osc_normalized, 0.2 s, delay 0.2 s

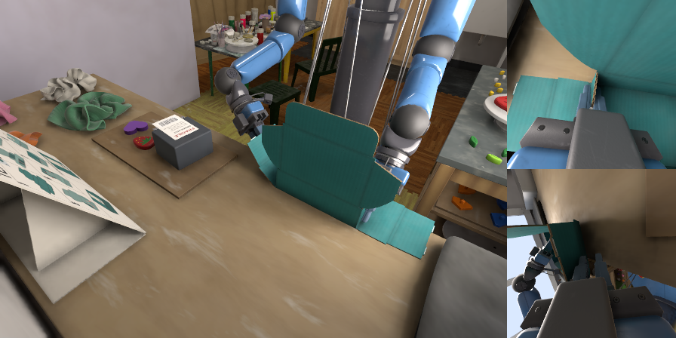R 453 -73 820, 25 77 -59, -6 -60 -80, 16. L 529 217 801, 65 -6 -75, -10 -100 0, 6. Base. Camera 1021 244 1286, -65 -41 -64, -54 84 1

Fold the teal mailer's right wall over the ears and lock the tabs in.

[0.013, 0.012, 0.009, 0.010, -0.014, -0.020, 0.65, 0.000, 0.000, 0.000, 0.000, 0.000, 0.000, 1.00, 0.000, 0.000, 0.000]
